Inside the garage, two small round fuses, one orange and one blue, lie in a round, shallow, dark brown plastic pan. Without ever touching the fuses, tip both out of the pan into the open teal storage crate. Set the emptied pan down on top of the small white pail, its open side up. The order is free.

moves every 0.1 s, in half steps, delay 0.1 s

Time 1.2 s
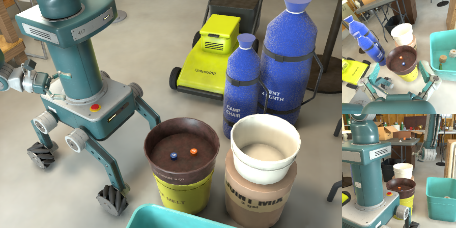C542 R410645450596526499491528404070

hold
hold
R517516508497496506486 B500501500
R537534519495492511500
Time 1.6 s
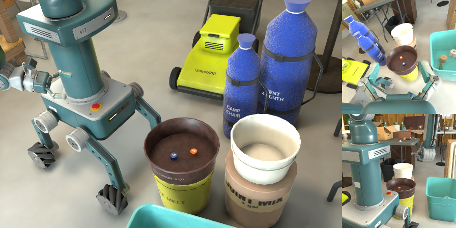C542 R410646450596527499491527404070

R556552532493488516500
R566566539490484519500
R573574543489482520500
R576578546489482523500
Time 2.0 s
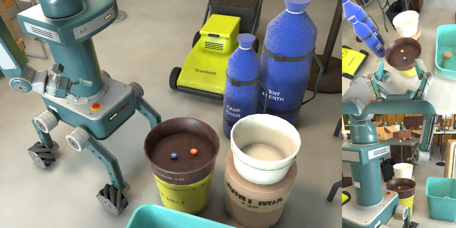C542 R424659457592538507498521402056

R576580548489482526500
R572580553486482526500
R567580557486484526500
R565580560486484526500
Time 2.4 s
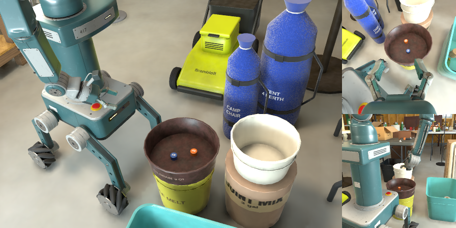C542 R441678468582555514509512401056

R563580564485484524500
R559580566485484524500
R556580566483486523500
R553580566482486524500
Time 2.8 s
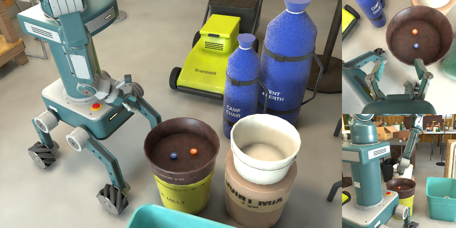C542 R455696482568571517520504402056

R552582564482486524500
R548578557481486523500
R540568545482488519500
R533558532483492514500
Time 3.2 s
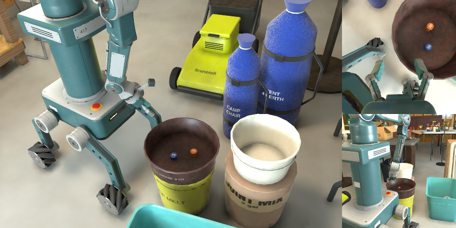C542 R467715496553584512530495405056

R524542521487494513500
R516528512492496509500
R507512504496498504500
hold
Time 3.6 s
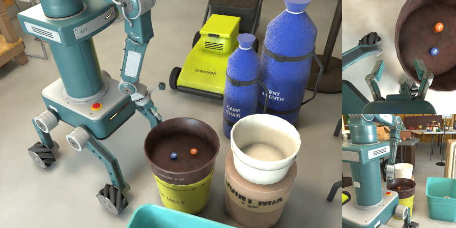C542 R472724500546588507535490407056

R500496500
hold
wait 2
R497496500
R496494499
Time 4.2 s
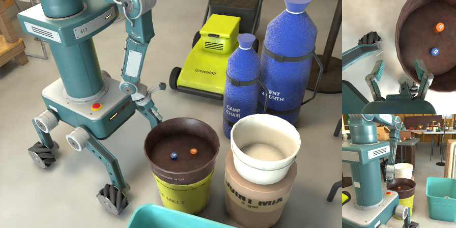C542 R472724500546589507535490407056

hold
hold
hold
R510516501
R520534503499498499500
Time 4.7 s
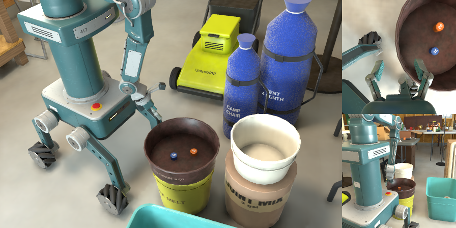C542 R471724500546589507535490407056

R528548505
R533558507
R531556505
R527548504
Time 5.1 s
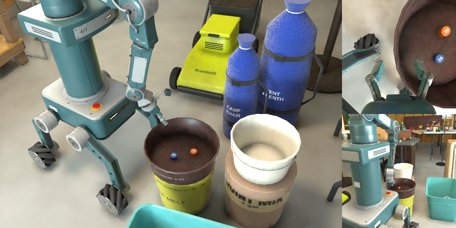C542 R478735501546588507536489407056

R520536503
R513524501
R506512500
R501502501
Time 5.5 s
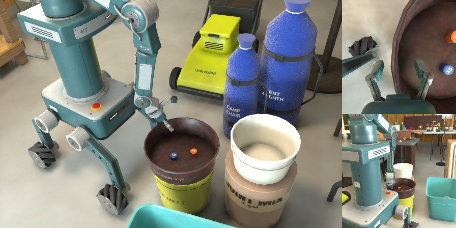C542 R483744502546588507536489407056

hold
hold
R500496500500498500460
R499496499500498500460
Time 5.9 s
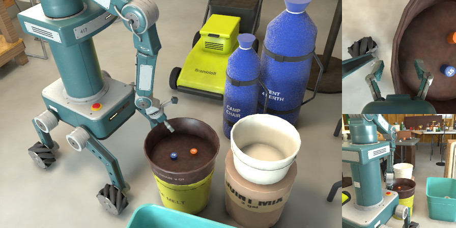C542 R483744502546588507536489407056

R499496499500500500460
R500498500500500500460
R500498500500500500465
hold
